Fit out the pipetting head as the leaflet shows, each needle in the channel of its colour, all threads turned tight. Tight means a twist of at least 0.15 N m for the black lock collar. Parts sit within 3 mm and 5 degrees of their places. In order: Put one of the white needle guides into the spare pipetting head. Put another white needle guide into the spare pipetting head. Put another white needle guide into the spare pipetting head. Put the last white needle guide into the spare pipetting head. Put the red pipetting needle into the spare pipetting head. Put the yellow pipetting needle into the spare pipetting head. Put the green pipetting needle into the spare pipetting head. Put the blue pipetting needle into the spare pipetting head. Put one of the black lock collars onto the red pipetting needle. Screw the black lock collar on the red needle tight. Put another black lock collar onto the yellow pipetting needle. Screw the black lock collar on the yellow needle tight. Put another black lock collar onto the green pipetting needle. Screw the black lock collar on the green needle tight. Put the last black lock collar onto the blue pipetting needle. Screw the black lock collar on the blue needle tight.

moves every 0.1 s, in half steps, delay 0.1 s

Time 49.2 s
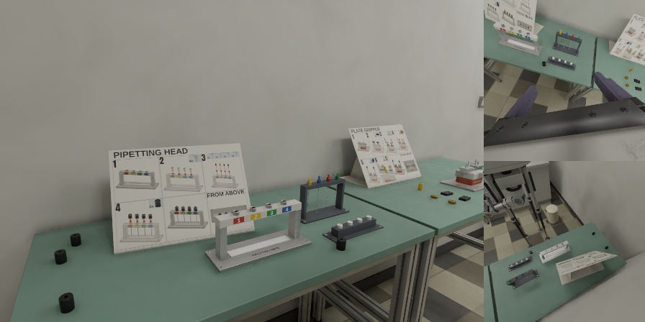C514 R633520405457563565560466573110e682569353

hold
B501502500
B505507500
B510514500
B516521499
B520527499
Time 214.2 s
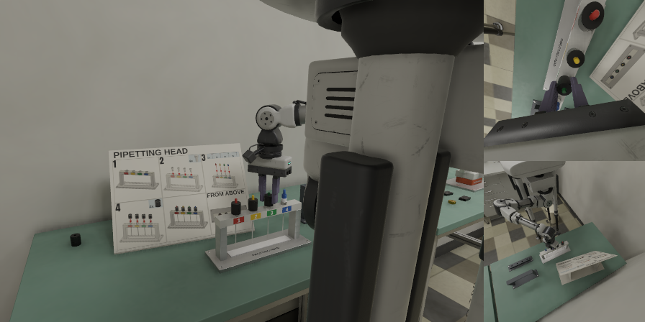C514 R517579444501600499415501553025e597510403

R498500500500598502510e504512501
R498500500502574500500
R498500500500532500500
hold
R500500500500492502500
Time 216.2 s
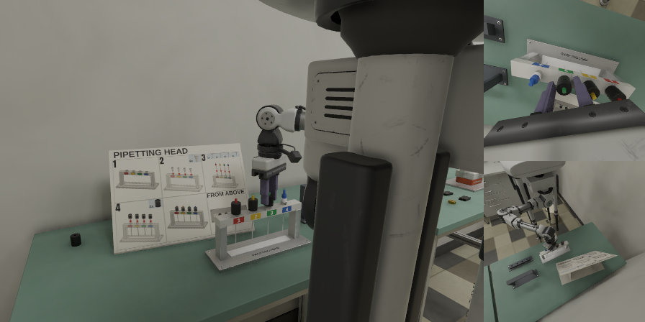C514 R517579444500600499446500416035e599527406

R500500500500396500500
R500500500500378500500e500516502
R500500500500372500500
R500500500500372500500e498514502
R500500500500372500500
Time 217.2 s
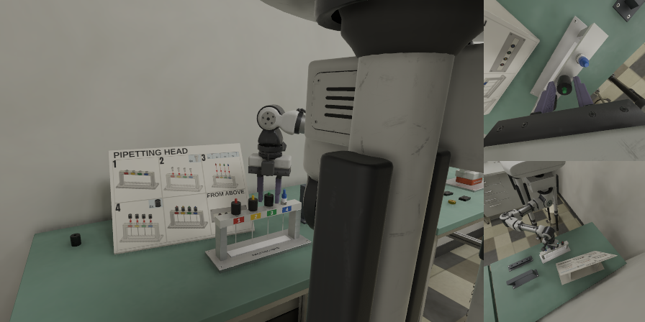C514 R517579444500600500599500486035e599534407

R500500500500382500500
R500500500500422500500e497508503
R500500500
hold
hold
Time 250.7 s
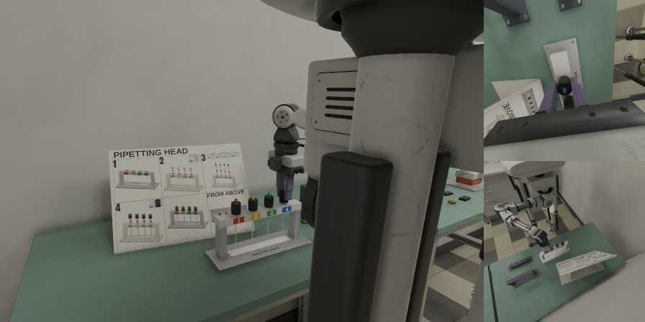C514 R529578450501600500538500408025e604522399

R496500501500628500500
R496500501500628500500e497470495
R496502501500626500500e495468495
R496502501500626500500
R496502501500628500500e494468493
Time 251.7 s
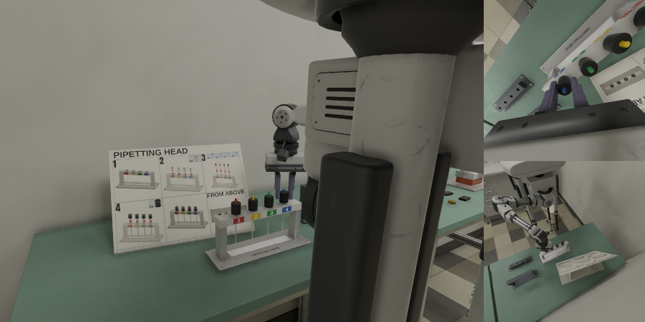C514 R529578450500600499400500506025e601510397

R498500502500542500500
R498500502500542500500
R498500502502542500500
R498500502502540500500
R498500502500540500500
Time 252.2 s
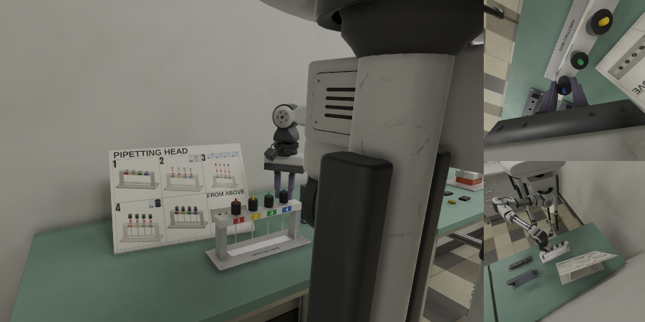C514 R529578450500600499409500542025e602510397

R498500502500542500500e503514503
R498500502500542500500
R498500502500548500500
R498502502502574500500
R498502502502596500510e498490498
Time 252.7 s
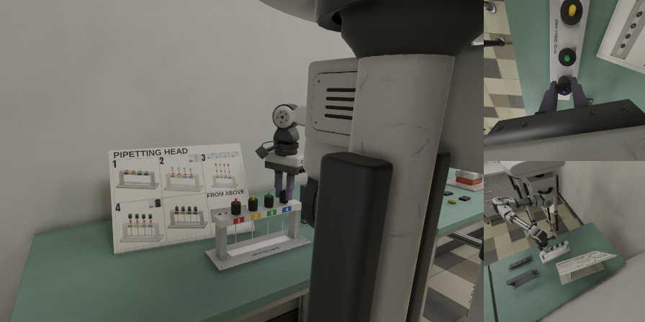C514 R529578450500600499431500573025e602511397

R500502502500572500500
R500500502500532500500
hold
hold
hold
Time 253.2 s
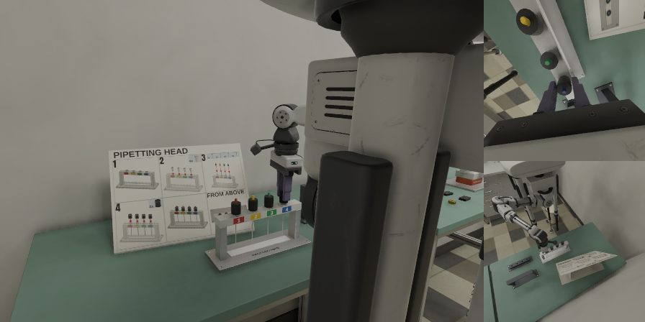C514 R529579450500600500472500596035e601509397

R500500500500492500500
R500500500500450500500
R500500500500404500500
R500502500500378500500e508534506
R500502500500374500500
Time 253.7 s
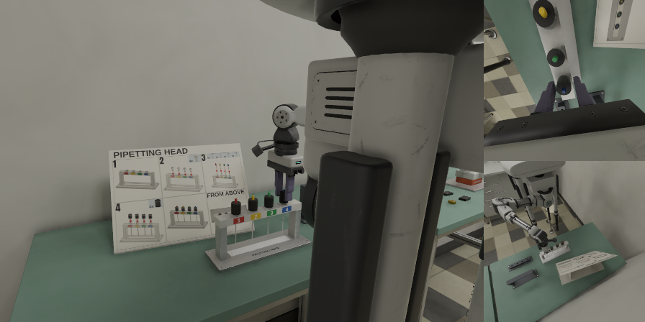C514 R529578450500600500443500582035e602513398

R500500498500374500500e503528505
R500500500500372500500
R500500500500372500500e501524506
R500500500498378500500
R500500500500406500500
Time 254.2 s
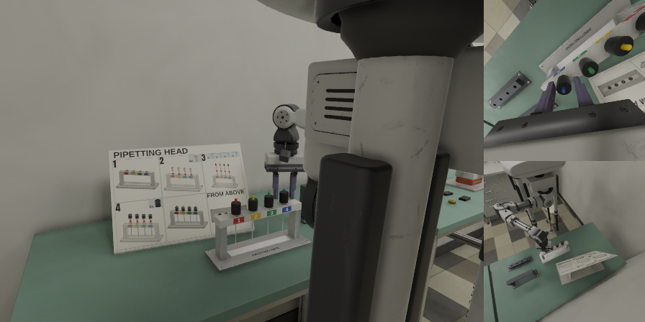C514 R528579450500600499401499484035e603521399

R500500500500438500500e500510502
R500500500500454500500
R500500500500458498500
R500500500500458500500
R500500500500454500500
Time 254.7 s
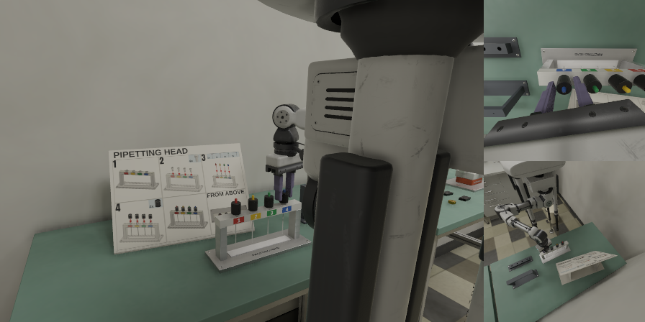C514 R528579450500600499428499431035e603524400

R502500500500426500500e498506502
R500500500500396500500
R500500500500378500500e502516502
R500502500500374500500
R500500500500372500500e500514502
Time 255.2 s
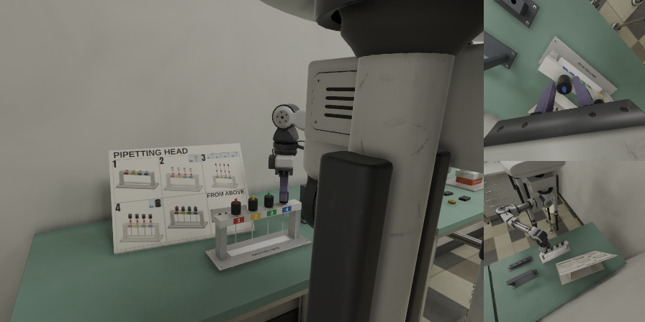C514 R528579450500600499492499400035e604528401

R500500500500372500500
R502500502500372500500e498512502
R500500500500372500500
R500500500500374500500e498514502
R500500500500374500500
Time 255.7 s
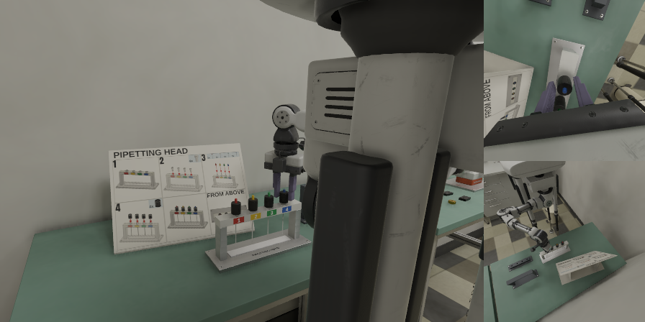C514 R529579450500600500587499450035e604532401

R500500500500374500500e502514500
R500500500500380500500
R500500500500422500500
R500500500500468500500
hold
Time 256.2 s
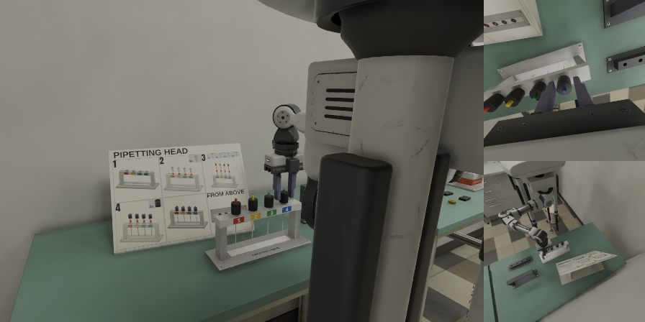C514 R529579450500600500589500545035e603536402

hold
R500500500500500500482
hold
hold
hold
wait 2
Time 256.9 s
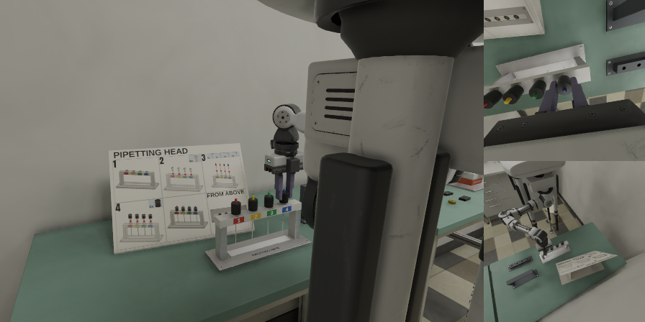C514 R529579450500600500588500548025e603536402

R500500500500510500500e498490500
R500500500500550500492e502486498
R500500500500596500500
R500500500500620500500e498486500
R500500500500626500500
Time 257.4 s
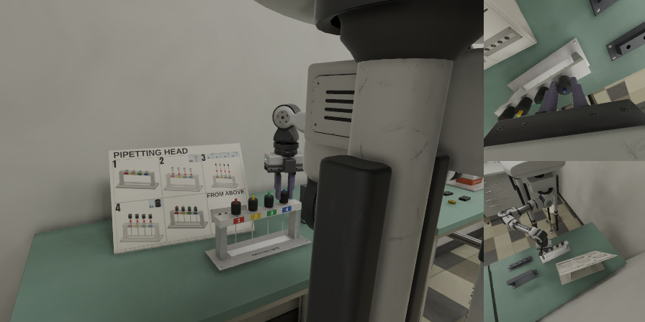C514 R529579450500600500600500505025e604534401

R500500500500628500500e502484498
R500500500500628500500
R500500500500626500500e500482498
R498500500500626500500
R498500500500628500500e500482498
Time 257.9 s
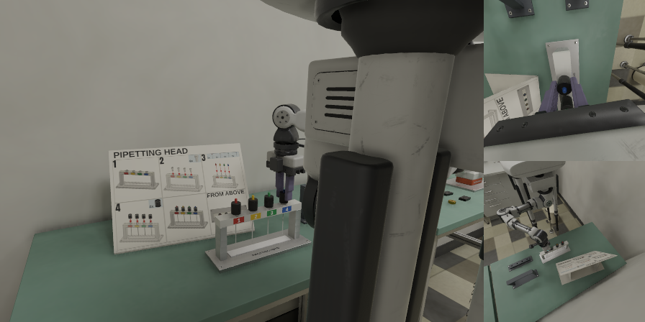C514 R529579450500600499549499413025e604531401

R498500500500628500500
R498500500500628500500e499474496
R498500500500626500500
R498500500500626500500
R498500500500628500500e499478496
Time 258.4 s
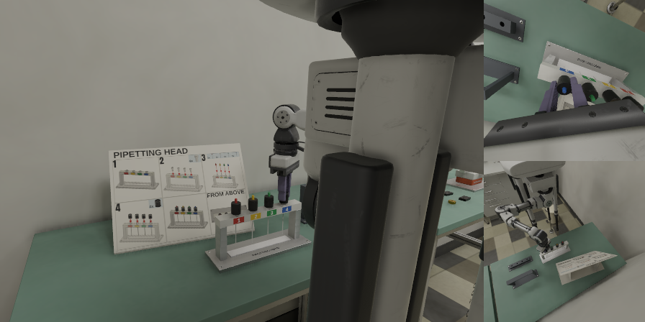C514 R529579450500600499452499412025e604526400

R498500500500628498500
R498500500500628498500e497472497
R498500500500626500500
R498500500500622500500e497470495
R498500502500594500500
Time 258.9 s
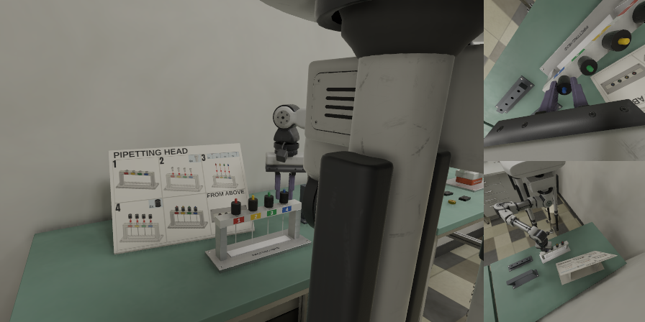C514 R529579450499600499400500505025e603520399

R498500502500564500500
R498500502500546500500
R498500500500542500500
R498500500500542500500e496486499
R498500500500546500500
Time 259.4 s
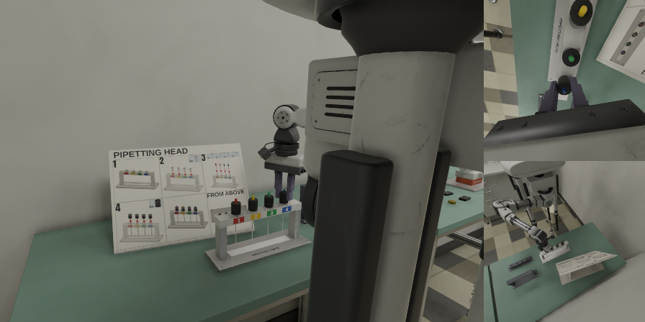C514 R529579450499600499423500564025e603516398

R498500500500574498500
R498500502500596498510e493474497
R498500500500574500500
hold
hold
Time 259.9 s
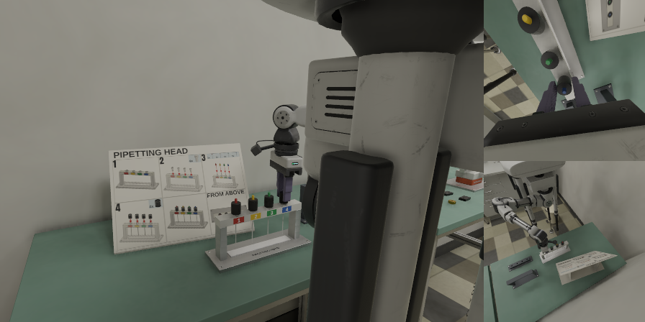C514 R528579450499600500472500596035e602512397

R500500502500492498500
R502500500500450500500
R500502500500404500500e505526505
R502502500500378500500
R500500500500374500500e503526505
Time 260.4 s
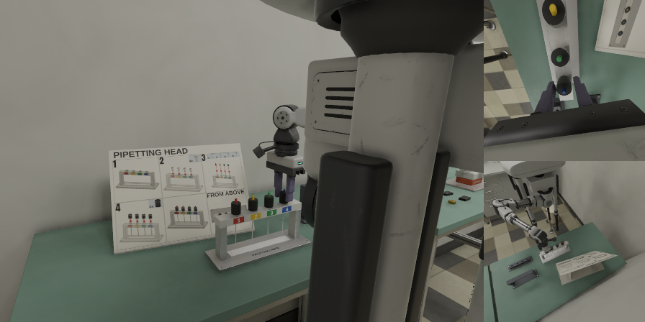C514 R528579450499600500434500575035e603514398

R500500500500374500500
R500500500500378500500e501522506
R500500500500406500500
R500500500500436500500
R500500500500454500500
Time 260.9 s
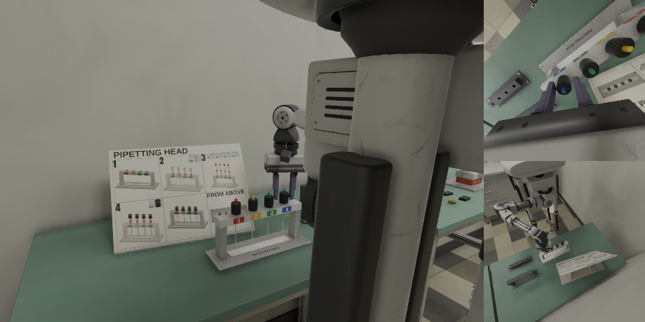C514 R529579450500600499401499488035e603521399

R500500500500458500500
R500500500500458500500e498504502
R500500500500454500500
R500500500500426500500
R500500500500396500500e499514504
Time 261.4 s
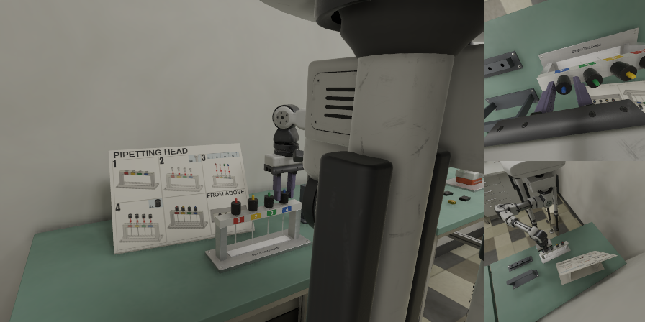C514 R528579450500600499414499449035e604523400

R500500500500378500500
R502500500500374500500e499518504
R502500500500372500500
R500500502500372500500e499518504
R500500500500372500500
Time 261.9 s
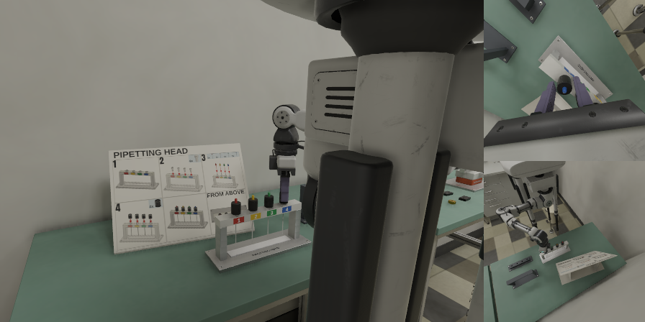C514 R529579450500600499504499400035e604528401

R500500500500374500500e498510502
R500500500500374500500
R500500500500372500500e498510502
R500500500500372500500
R500500500500372500500e502510500
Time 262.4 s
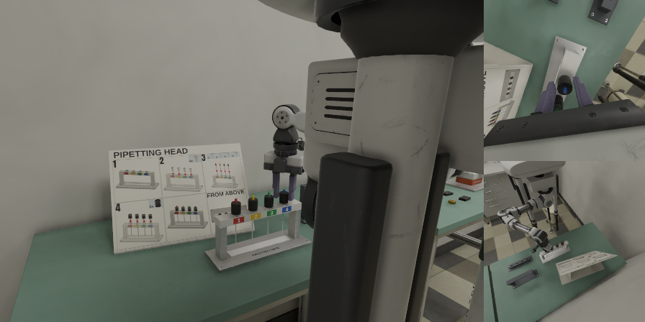C514 R528579450500600499587499450035e603532401

R500502500500374502500
R500500500500382500500e502514500
R500500500500422500500
hold
hold
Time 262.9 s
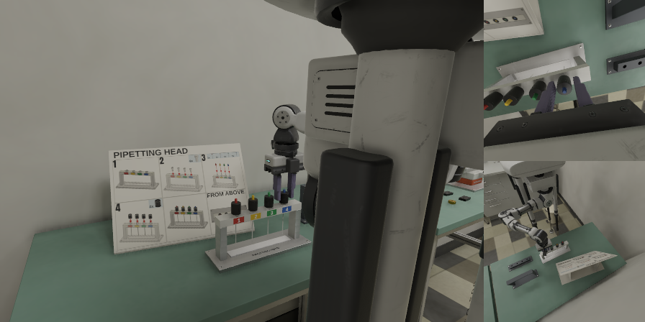C514 R529579450500600500588500547035e603536402

R500500500500500500500
hold
hold
R500500500500500500482
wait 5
R500500500500508500500
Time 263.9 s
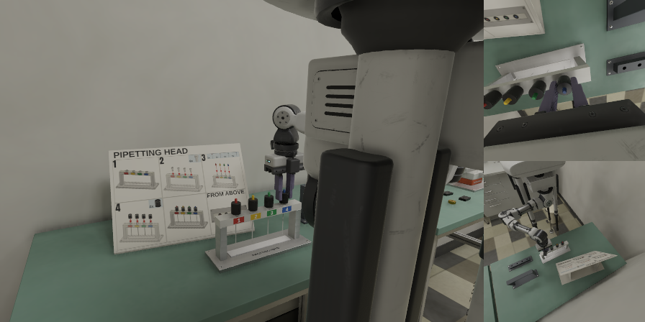C514 R528579450500600500588500548025e603536402

R500500500500550500500e502490498
R500500500500596500500
R500500500500622500500e502486498
R500500500500626500500
R500500500500628500500e502484498
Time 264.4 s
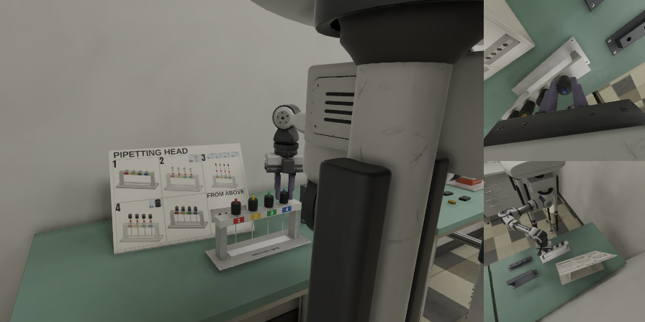C514 R529579450500600500600500494025e604534401

R500500500500628500500
R500500500500628500500e500482498
R500500500500626500500
R498500500500626498500e500476498
R498500500500628498500
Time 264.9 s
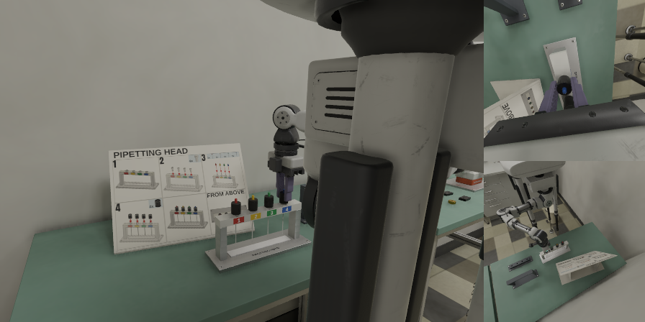C514 R529579450500600499539499408025e604530401

R498500500500628500500
R498500500500626500500e498480498
R498500500500626500500
R498500500500628500500e497472497
R498500500500628500500
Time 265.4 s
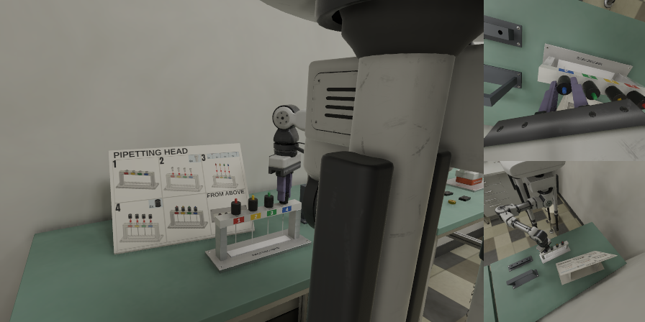C514 R529579450500600499434499425025e604525400

R498500500500628500500e497476497
R498500500500626500500
R498500502500622500500e497470495
R498500502500594500500
R498500502500564500500
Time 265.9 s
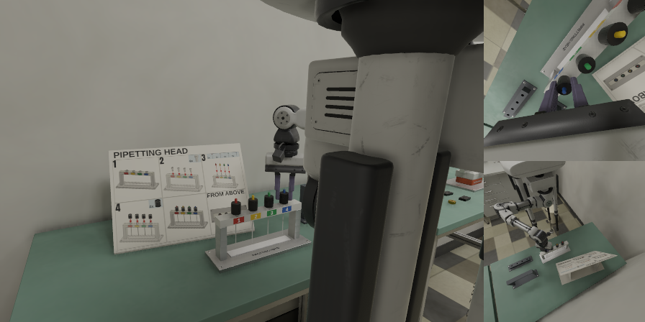C514 R529579450499600499403500526025e603519399

R498500502500546498500
R498500500500542498500
R498500500500542500500
R498500502502546500500
R498500502502574500500e493476497
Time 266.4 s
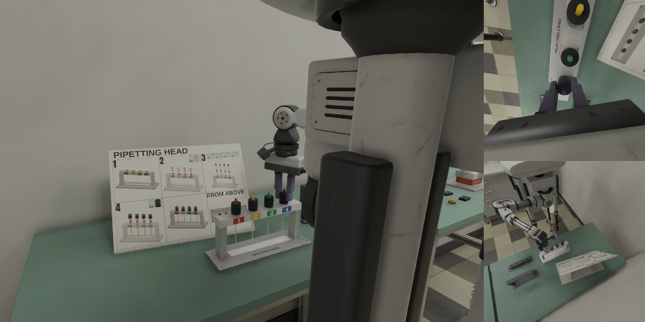C514 R529579450499600499426500567025e603517398

R498500502500596500510
R498500500500574500500
hold
hold
R500500500500492500500
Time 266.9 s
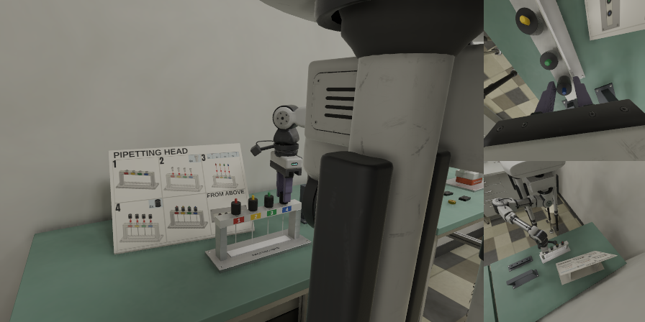C514 R528579450499600499472500596035e602513398

R502500500500450500500e502510502
R502500500500404500500
R500500500500378500500e505526505
R500500500500374500500
R500500502500374500500e503526505
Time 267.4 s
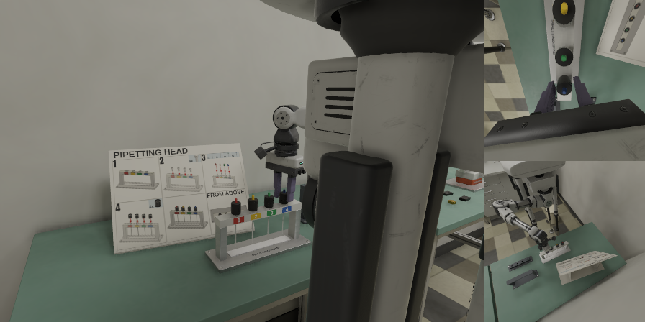C514 R528579450499600499426500567035e603516398

R500502500500374500500
R500500500500372500500e499522506
R500500500500372500500
R500500500500374500500e497518507
R500500500500378500500
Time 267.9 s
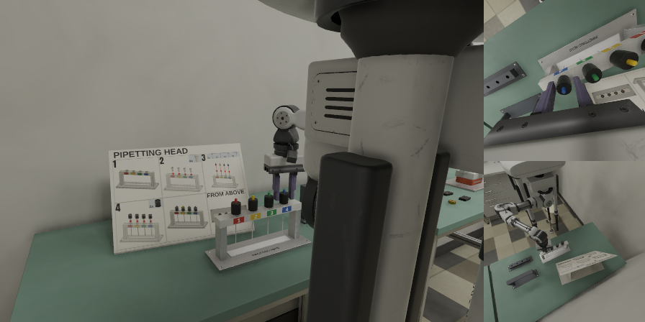C514 R529579450500600499407500463035e604523400

R500500500500406500500
R502500500500436500500e498508502
R500500500500454500500
R500500500500458500500
R500500500500460500500
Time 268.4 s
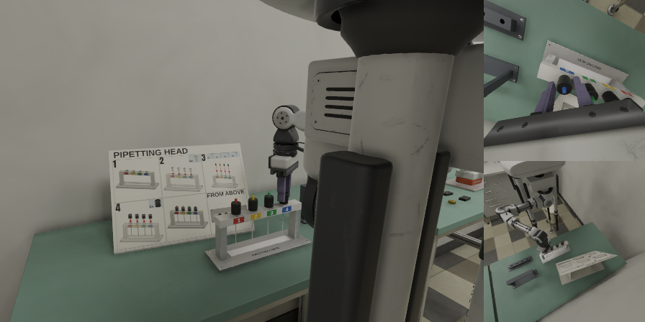C514 R529579450500600499458499409035e604527400

R500500500500454500500
R500500500500426500500e502506500
R500500500500394500500
R500500500500378500500e500514502
R500500500500374500500
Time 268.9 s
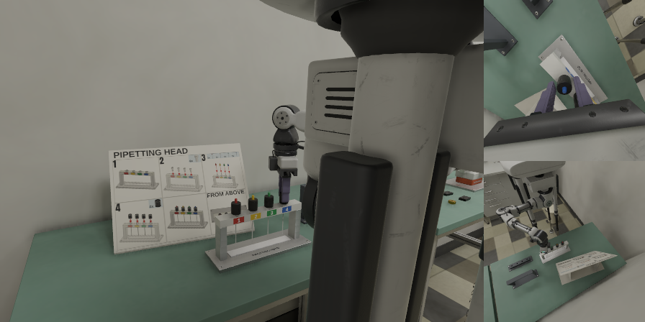C514 R528579450500600499504499400035e604529401

R500500500500372500500e498510502
R500500500500372500500
R500500502500372500500e502510500
R500500500500374500500
R500500500500374500500e498514502
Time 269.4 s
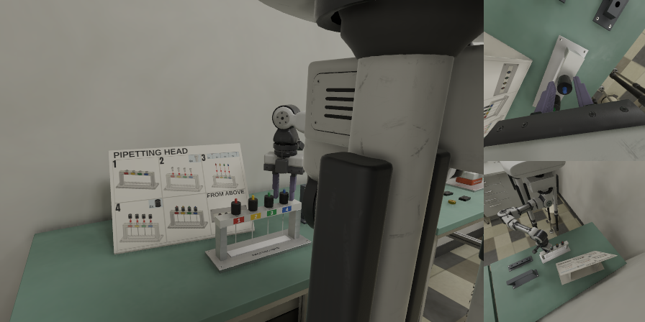C514 R528579450500600500596500471035e603533401

R500502500500382500500
R500500500500422500500
R500500500500468500500
hold
hold
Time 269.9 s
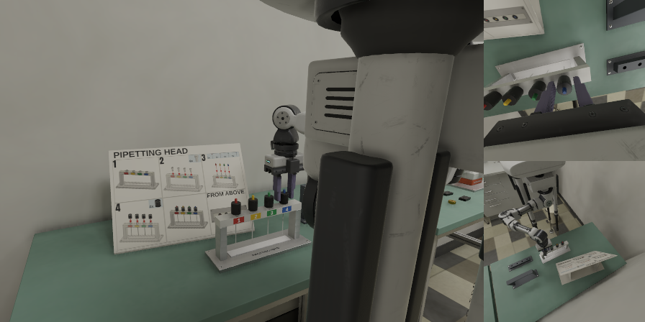C514 R529579450500600500588500547035e603537402

R500500500500500500465
Re503494497
hold
hold
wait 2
R500502500500508500500
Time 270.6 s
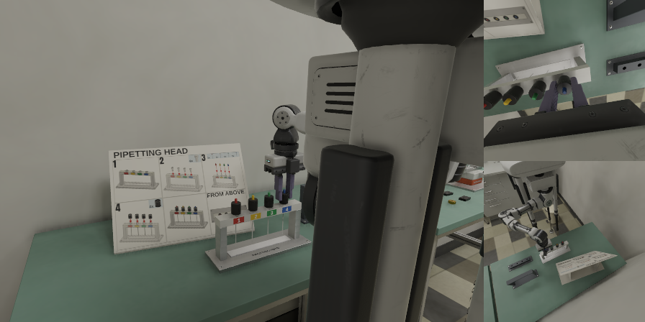C514 R528579450500600500588500547025e603536402

R500502500500550500500
R500502500500596500500e502488498
R500502500500620500500
R500502500500626500500
R500502500500626500500e502486498
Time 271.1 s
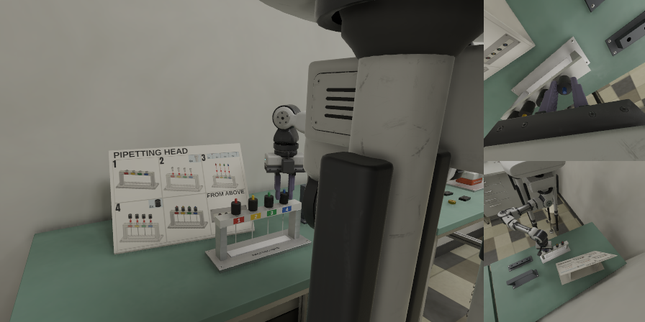C514 R529579450500600500600500495025e603534402

R500502500500626500500
R500502500500626500500e500482498
R498502500500626500500
R498502500500626500500e500482498
R498502500500628500500
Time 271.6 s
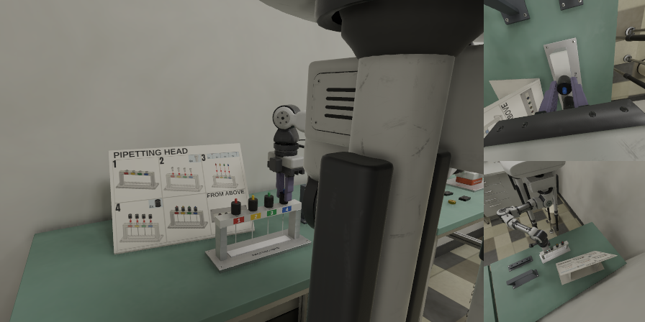C514 R529579450500600499540499408025e604531401

R498502500500628498500e500478498
R498502500500626498500
R498502500500626500500e499478496
R498502500502626500500
R498502502502626500500e497474497
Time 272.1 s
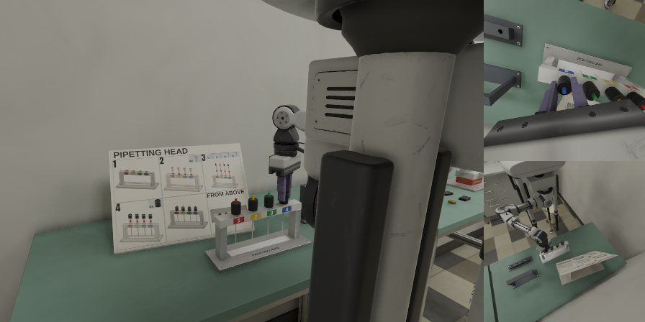C514 R529579450500600499435499424025e604526400

R498502502500626500500
R498502502500626500500e497474497
R498502502500624500500
R498502502500612500500
R498502502500594500500e495478497
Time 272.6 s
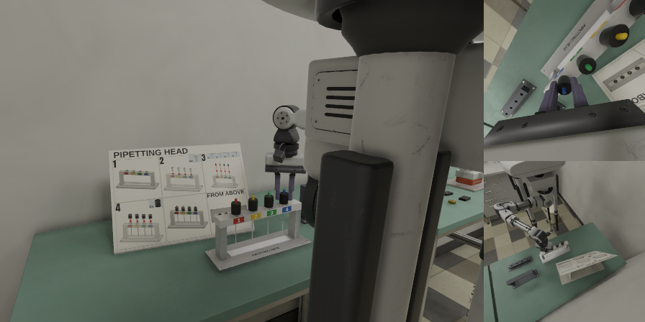C514 R529579450499600499403500523025e603520399

R498502502500562500500
R498502502500536500500
R498502502500520500500
R498502502500516500500
R498502502500516500500
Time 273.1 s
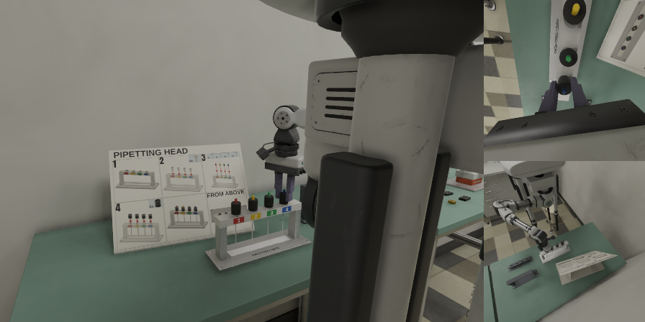C514 R529579450499600499427500568025e603517398

R498502502500516500500
R498502502500512500500
R500500500500496500500
hold
hold
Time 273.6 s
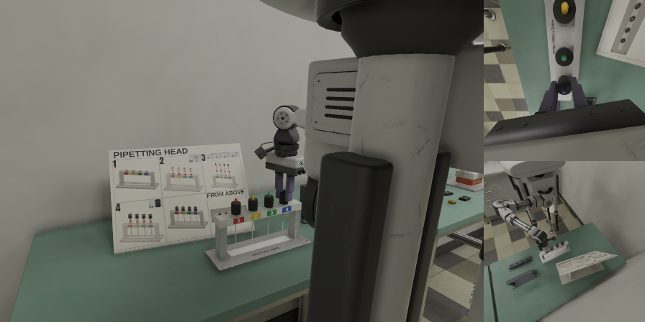C514 R529579450499600499433500574025e603516398

hold
hold
R500500500500508500500
R500500500500518500500
R500500500500516500500
hold
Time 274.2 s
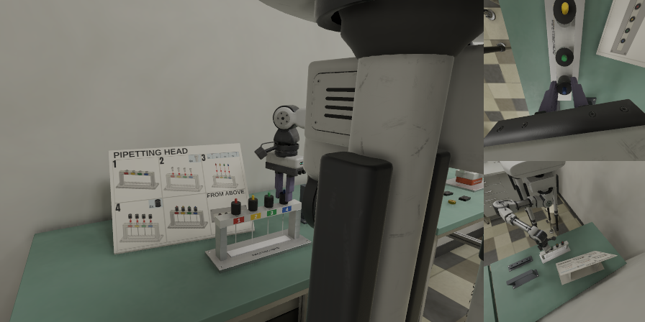C514 R529579450499600499435500576025e603517398

hold
R500500500500502500510
hold
hold
hold
hold
